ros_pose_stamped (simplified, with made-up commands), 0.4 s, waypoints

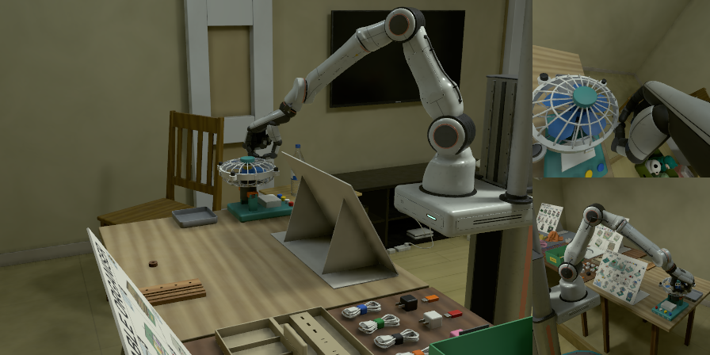R 520 -463 175, 11 4 -99, 77 -64 6, 2, tips 24 48 155, 26 80 157, 9 62 94, -14 58 84, -31 58 76. Base. Camera 1097 1403 631, -29 -92 -26, -95 31 -1
pose: {position: {x: 0.5200, y: -0.4632, z: 0.1748}, orientation: {x: 0.903, y: 0.426, z: 0.057, w: 0.005}}
gripper: {position: 0.0024}
thumb: {thumb_x: 0.0242, thumb_y: 0.0477, thumb_z: 0.1549}
index: {index_x: 0.0258, index_y: 0.0803, index_z: 0.1574}
middle: {middle_x: 0.0093, middle_y: 0.0624, middle_z: 0.0940}
ring: {ring_x: -0.0141, ring_y: 0.0578, ring_z: 0.0844}
little: {little_x: -0.0310, little_y: 0.0582, little_z: 0.0764}
base: {forward: 0.0000, left: 0.0000, turn_left: 0.000}

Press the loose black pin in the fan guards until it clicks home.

pose: {position: {x: 0.5199, y: -0.4632, z: 0.1746}, orientation: {x: 0.903, y: 0.426, z: 0.056, w: 0.005}}
gripper: {position: 0.0116}
thumb: {thumb_x: 0.0241, thumb_y: 0.0432, thumb_z: 0.1549}
index: {index_x: 0.0248, index_y: 0.0896, index_z: 0.1565}
middle: {middle_x: 0.0093, middle_y: 0.0623, middle_z: 0.1012}
ring: {ring_x: -0.0140, ring_y: 0.0573, ring_z: 0.0896}
little: {little_x: -0.0299, little_y: 0.0560, little_z: 0.0805}
base: {forward: 0.0000, left: 0.0002, turn_left: 0.000}
